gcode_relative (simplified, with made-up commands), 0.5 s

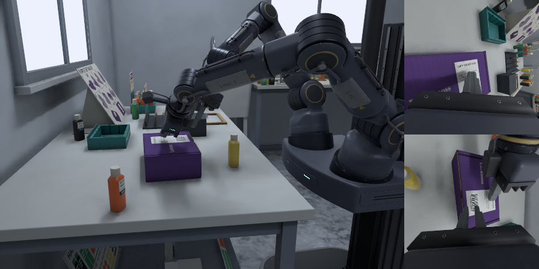R 522 -54 122, 48 26 -84, 87 1 50, 13. L 608 -24 101, 26 -67 -69, -23 -74 63, 0. Base. Camera 663 909 353, -17 -95 -27, -98 18 0

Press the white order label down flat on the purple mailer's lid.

T1 G91 G1 X-26.7 Y-93.6 Z33.8 A-5.2 B6.9 C-7.1 S52.0
T2 G91 G1 X24.2 Y-11.6 Z4.7 A32.6 B-7.2 C11.9 S0.0
